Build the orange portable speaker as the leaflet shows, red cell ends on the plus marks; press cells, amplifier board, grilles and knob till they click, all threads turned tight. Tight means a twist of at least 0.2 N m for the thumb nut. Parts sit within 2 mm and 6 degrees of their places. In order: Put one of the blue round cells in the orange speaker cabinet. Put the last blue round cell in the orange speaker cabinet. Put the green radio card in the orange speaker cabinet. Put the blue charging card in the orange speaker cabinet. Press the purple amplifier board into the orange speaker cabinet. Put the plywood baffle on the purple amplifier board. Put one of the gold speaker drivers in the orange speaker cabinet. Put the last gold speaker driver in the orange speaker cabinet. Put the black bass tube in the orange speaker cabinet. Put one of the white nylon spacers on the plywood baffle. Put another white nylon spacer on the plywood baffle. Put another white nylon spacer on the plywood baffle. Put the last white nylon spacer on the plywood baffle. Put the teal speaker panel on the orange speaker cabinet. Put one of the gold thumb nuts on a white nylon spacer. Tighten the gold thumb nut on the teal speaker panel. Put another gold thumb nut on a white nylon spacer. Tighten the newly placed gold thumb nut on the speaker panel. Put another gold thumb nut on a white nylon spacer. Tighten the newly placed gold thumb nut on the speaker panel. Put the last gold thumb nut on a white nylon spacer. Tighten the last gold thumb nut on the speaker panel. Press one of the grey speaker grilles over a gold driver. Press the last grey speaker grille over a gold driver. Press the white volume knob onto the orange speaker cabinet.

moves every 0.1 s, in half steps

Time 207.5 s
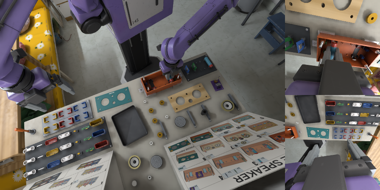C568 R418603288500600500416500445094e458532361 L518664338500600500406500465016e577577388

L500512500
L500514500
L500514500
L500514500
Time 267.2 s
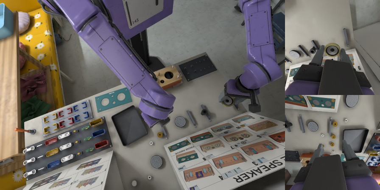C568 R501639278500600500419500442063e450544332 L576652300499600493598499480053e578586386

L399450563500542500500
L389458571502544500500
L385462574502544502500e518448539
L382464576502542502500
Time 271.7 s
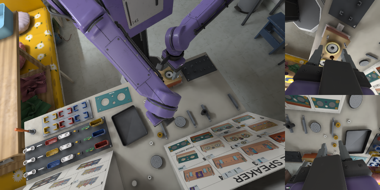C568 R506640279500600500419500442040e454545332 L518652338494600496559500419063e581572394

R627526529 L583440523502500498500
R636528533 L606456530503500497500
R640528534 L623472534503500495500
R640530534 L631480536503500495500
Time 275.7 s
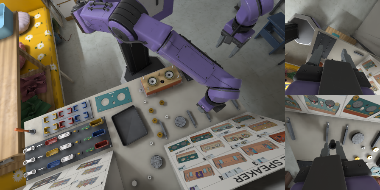C568 R550654293501600500423500436025e482568333 L579639354500600500559500419063e600569434

R414460573500416502500
R404464580502410502500
R396464587502410502500
R393464590502412502500
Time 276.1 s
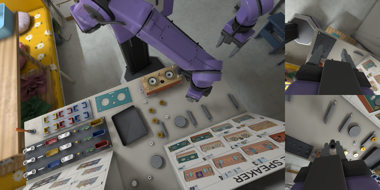C568 R536648305500600499458499409025e469552334 L579639354500600500559500419063e600569434

R391464592502412502500e390428507
R393466590502412502500
R401470582502406500500
R412480572502406500500
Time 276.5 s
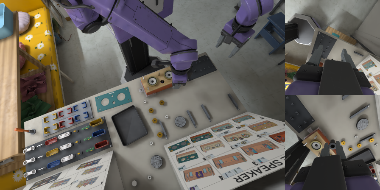C568 R520643319500600499504499400025e452541336 L579639354500600500559500419063e600569434

R424506563500428500500
R438532554500456502500
R457548535
R477548521
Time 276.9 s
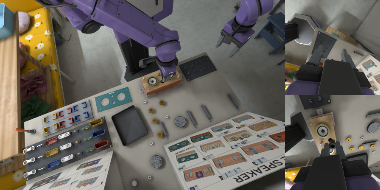C568 R510646327500600499535499406025e444539335 L579639354500600500559500419063e600569434

R490534510
R495520503
hold
hold
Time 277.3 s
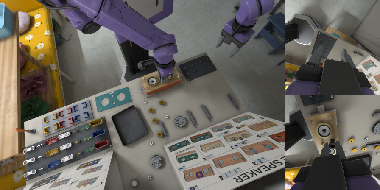C568 R508650328500600499536499407024e445540335 L579639354500600500559500419063e600569434

hold
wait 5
R502504502502500500500
R502508502
R502512502
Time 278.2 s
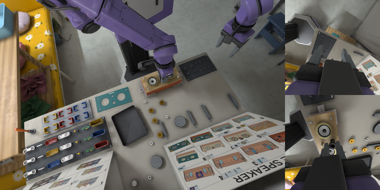C568 R508651329500600500536500407025e446540334 L579639354500600500559500419063e600569434

R500514500
R500514500
R500500500
hold
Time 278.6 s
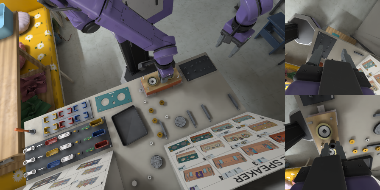C568 R508651329500600500536500407025e446540334 L579638354500600500559500419063e600569434

hold
hold
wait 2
R500496500
R500492500
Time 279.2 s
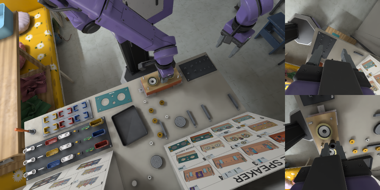C568 R508651329500600500536500407025e446540334 L579639354500600500559500419063e600569434

hold
hold
hold
hold
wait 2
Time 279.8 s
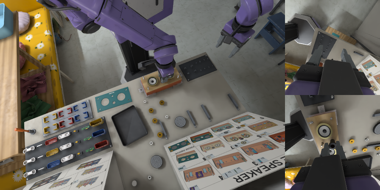C568 R508650329500600500536500407025e446540334 L579639354500600500559500419063e600569434

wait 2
R500504500
R500508500
R498510500
R498512500
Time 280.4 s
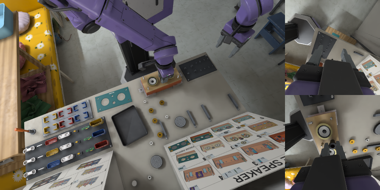C568 R508651329500600500536500407025e446540334 L579639354500600500559500419063e600569434

R498514500
R500500500
hold
hold
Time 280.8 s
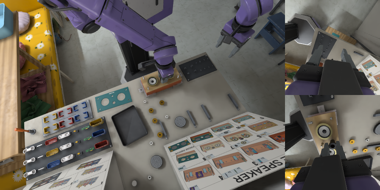C568 R508651329500600500536500407025e446540334 L579639354500600500559500419063e600569434

hold
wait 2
R498496500
R498492500
hold
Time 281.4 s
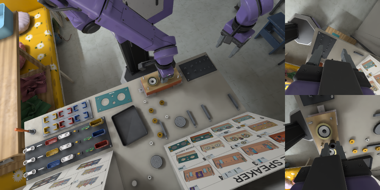C568 R508651328500600500536500407025e446540334 L579639354500600500559500419063e600569434

hold
hold
hold
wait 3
R500502500498500500500
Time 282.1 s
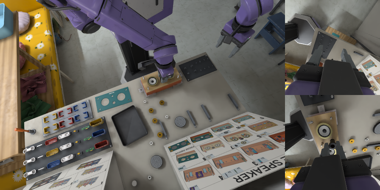C568 R508650328500600500536500407025e445540335 L579639354500600500559500419063e600569434

R502504500
R502508502
R500510502
R500512500
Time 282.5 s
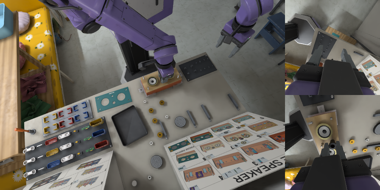C568 R508651329500600499536499407025e446540335 L579639354500600500559500419063e600569434

R500512500
R500500500
hold
hold
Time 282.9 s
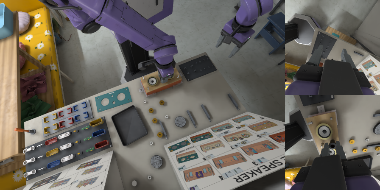C568 R509651329500600500536500407025e446540335 L579639354500600500559500419063e600569434

hold
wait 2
R500480500
R503460497
R520442484
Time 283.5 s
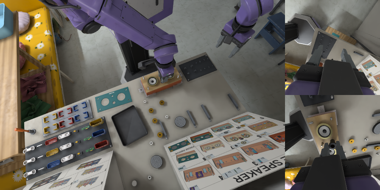C568 R509649329500600499536499407025e445539336 L579639354500600500559500419063e600569434

R538440468500506500500
R556460453500532500500
R566488443500564500500
R579512432500584500500
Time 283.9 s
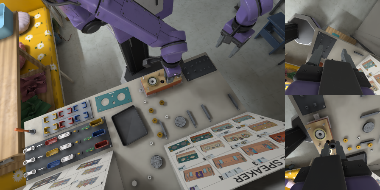C568 R515642323500600500523500403025e448540336 L579639354500600500559500419063e600569434

R591524424500590498500
R601530417498588498500
R604534413498586498500
R606536412498586498500
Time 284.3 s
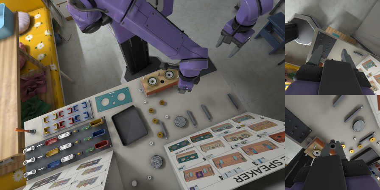C568 R530646310499600500475500403025e464547336 L579639354500600500559500419063e600569434

R606536414498586498500
R604534415498588498500
R596534421498586498500
R581538434498570498500
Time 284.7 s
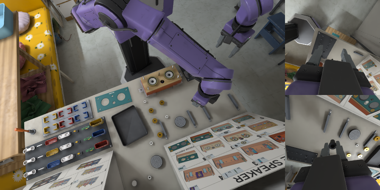C568 R546651297499600501434500425025e479563334 L579639354500600500559500419063e600569434

R565544449498550500500
R543548467498528500500
R525546479
R510534490
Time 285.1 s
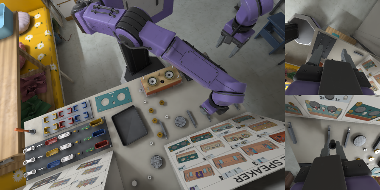C568 R554658290499600501419500441025e487579332 L579639354500600500559500419063e600569434

hold
hold
hold
hold
R500504500
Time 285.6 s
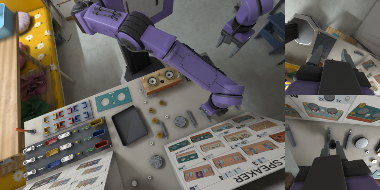C568 R555661290500600500419500441025e487581332 L579639354500600500559500419063e600569434

R500508500
R500512500
R500514500
R500516500
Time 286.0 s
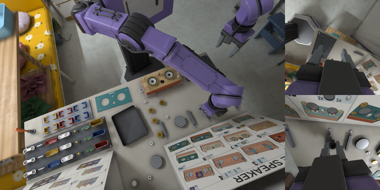C568 R555662290499600500419500441025e487582332 L579639354500600500559500419063e600569434

R500514500
R500514500
hold
hold
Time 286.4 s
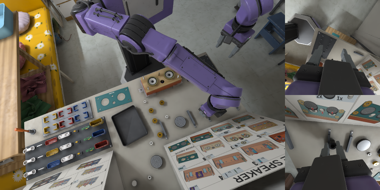C568 R555664290500600500419500441025e488583332 L579639354500600500559500419063e600569434

hold
R500504500500502500515
hold
hold
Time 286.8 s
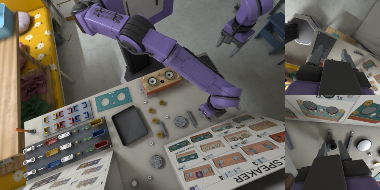C568 R555665290500600500419500442040e488583332 L579639354500600500559500419063e600569434

hold
R500494500
R500482500
R500468500
R500454500
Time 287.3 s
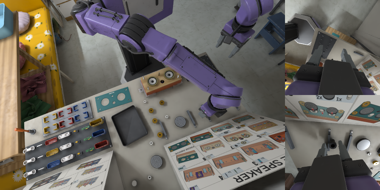C568 R555663290500600500419500442040e487582332 L579639354500600500559500419063e600569434

R500448500
R498450500
R498460500
R498474502
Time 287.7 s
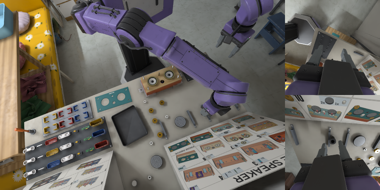C568 R555655289500600500419500442040e487578333 L579639354500600500559500419063e600569434

hold
hold
hold
hold
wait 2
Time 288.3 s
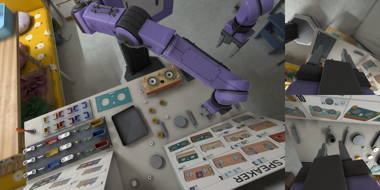C568 R555654290500600500419500442040e486577333 L579639354500600500559500419063e600569434

R500514500
R500528500
R500544500500500498500
R500552498
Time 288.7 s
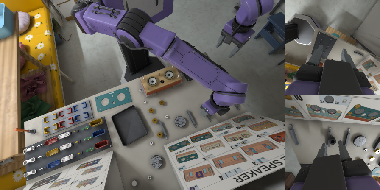C568 R555658290500600500419500442040e487578333 L579639354500600500559500419063e600569434

R500550498
R498542500
R500526500
hold
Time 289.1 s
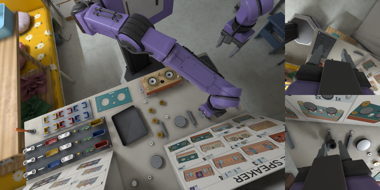C568 R555664290500600500419500442040e487582332 L579639354500600500559500419063e600569434

hold
hold
R500500500500498500460
hold
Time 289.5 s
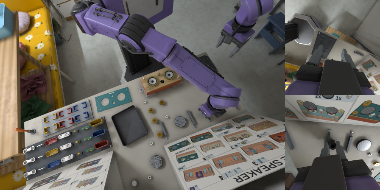C568 R555665290500600500419500442025e487582332 L579639354500600500559500419063e600569434

hold
R500500500500500500500
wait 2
R498478502
R492458506
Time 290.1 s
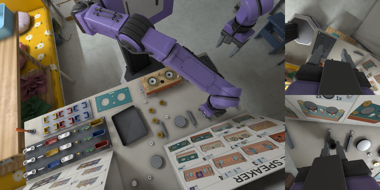C568 R555663290500600500419500441025e487582332 L579639354500600500559500419063e600569434

R478436517500496500500e474424506
R459430534500488500500e461398509
R442436548500462500500e444386510
R427450559500434500500
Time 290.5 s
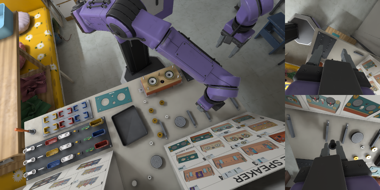C568 R549653294501600499425500433025e482568333 L579639354500600500559500419063e600569434

R414460573502416502500
R403464582502410502500
R397464589502410502500
R393464590502410502500
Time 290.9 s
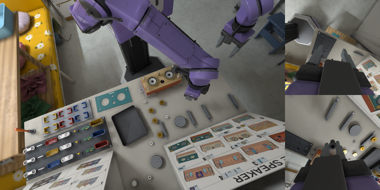C568 R534648307501600500463500407023e470552335 L579639354500600500559500419063e600569434

R391466592502412502500
R393466590502410502500
R401472582502406502500e392456498
R413480574502406500500e400472487
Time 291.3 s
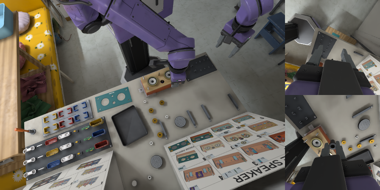C568 R518643320500600500511500401023e453541337 L579639354500600500559500419063e600569434

R424506563502428500500e427486487
R437532551e459494493
R457548535500480502500e491502496
R477548521
